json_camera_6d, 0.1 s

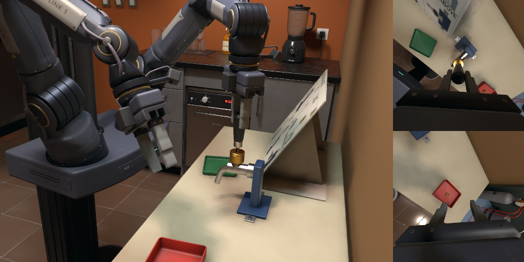R -62 57 637, 37 93 -4, 48 -23 -85, 56. L 101 -24 828, -3 93 36, 35 35 -87, 30. Base. Camera 491, 3 -93 -36
{"right": {"position": [-0.062, 0.057, 0.637], "rotation": [0.794, -0.296, 0.530, 0.479, -0.231, -0.847], "gripper": 0.056}, "left": {"position": [0.101, -0.024, 0.828], "rotation": [0.935, -0.105, 0.339, 0.354, 0.347, -0.868], "gripper": 0.030}, "base": [0.000, 0.000, 0.000]}

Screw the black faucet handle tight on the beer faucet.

{"right": {"position": [-0.062, 0.057, 0.637], "rotation": [0.794, -0.296, 0.530, 0.479, -0.230, -0.847], "gripper": 0.056}, "left": {"position": [0.101, -0.023, 0.828], "rotation": [0.991, 0.077, -0.106, -0.127, 0.360, -0.924], "gripper": 0.022}, "base": [0.000, 0.000, 0.000]}
